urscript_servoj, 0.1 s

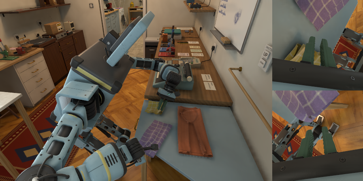R joints 118 90 -103 139 103 -55 7, 316 -257 776, -4 56 -83, 52 -70 -49, 20. L joints 105 36 -75 112 103 -80 4, 403 53 814, -33 -42 -85, -85 -25 46, 13. Torso joints 299. Base. Camera 424 -732 1459, -18 82 -55, 98 19 -4
servoj([2.0548, 1.5664, -1.8024, 2.4201, 1.7969, -0.9533, 0.1196]) # right
rq_move(209) # right
servoj([1.8304, 0.6253, -1.3031, 1.9573, 1.8033, -1.4015, 0.0709]) # left
rq_move(225) # left
set_torso([0.299])
set_base([0.000, 0.000, 0.0000])

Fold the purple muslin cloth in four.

servoj([2.0392, 1.6067, -1.8127, 2.3816, 1.8964, -0.9145, 0.0699]) # right
rq_move(188) # right
servoj([1.8741, 0.6651, -1.2973, 1.9841, 1.8169, -1.3963, 0.0859]) # left
set_base([0.000, 0.000, 0.0002])
